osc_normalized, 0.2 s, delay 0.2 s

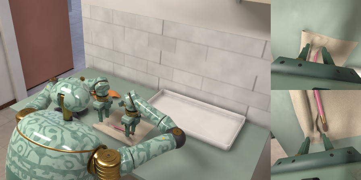R 503 -95 51, -1 5 -100, 100 -1 -1, 42. L 519 98 52, -1 -4 -100, 100 0 -1, 42. Base. Camera -439 -750 972, 72 48 -50, 57 -82 2

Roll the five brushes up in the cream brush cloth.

[0.003, -0.007, 0.000, 0.000, 0.000, 0.000, 0.24, 0.005, 0.003, -0.001, 0.000, 0.000, 0.000, 0.23, 0.000, 0.000, 0.000]
